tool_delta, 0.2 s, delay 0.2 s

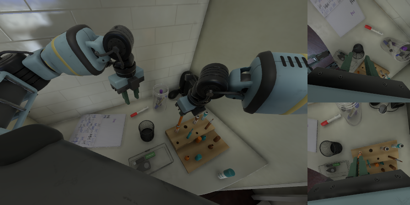R 128 364 267, -12 97 23, 90 1 43, 4. L -91 305 298, 0 100 -1, 71 1 71, 36. Base. Head 19 48. Camera 570, 0 74 67, 100 0 0

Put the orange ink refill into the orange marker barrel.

R498500506500500500496 B500500500 E499500
